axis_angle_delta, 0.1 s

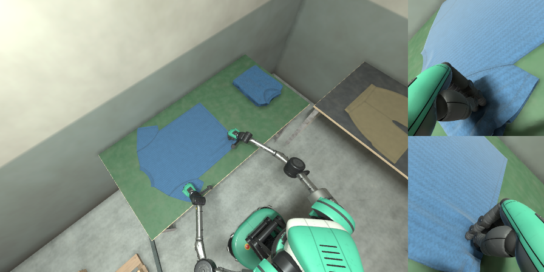R 755 -241 17, 3 -1 -100, 100 0 3, 0, tips 14 57 119, 24 51 126, 3 48 126, -12 47 122, -27 49 109. L 654 220 16, 3 2 -100, -100 0 -3, 0, tips 14 -58 119, 22 -49 125, 4 -48 126, -12 -47 122, -28 -49 110. Base. Camera 400 253 1366, 34 -24 -91, -64 -76 -4

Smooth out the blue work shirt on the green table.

right position: 0.0 0.0 -0.2; rotation: 0.17 0.97 -0.15 0.2; thumb: 0.6 2.3 -1.7; index: -0.5 -2.4 -1.2; middle: 0.2 -1.2 -0.8; ring: 0.0 0.0 0.0; little: -0.1 0.0 0.0
left position: 0.0 0.0 -0.2; rotation: -0.37 0.93 -0.01 0.1; thumb: 0.6 -2.4 -1.7; index: -0.3 2.1 -1.1; middle: 0.2 1.3 -0.8; ring: 0.0 0.0 0.0; little: 0.0 0.0 0.0
